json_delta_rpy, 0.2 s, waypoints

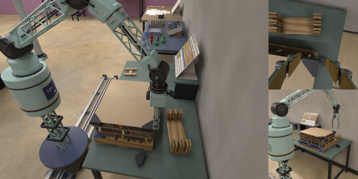R 942 -172 300, 1 0 -100, 3 -100 0, 89. Base. Camera 939 -824 1055, -15 76 -63, 99 17 -3

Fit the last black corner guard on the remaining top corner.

{"arm": {"position": {"x": -18.7, "y": -10.6, "z": 35.3}, "rotation": {"roll": 0.1, "pitch": 0.8, "yaw": 3.3}}, "base": {"forward": 0.0, "left": 0.1, "turn_left": 0.0}}
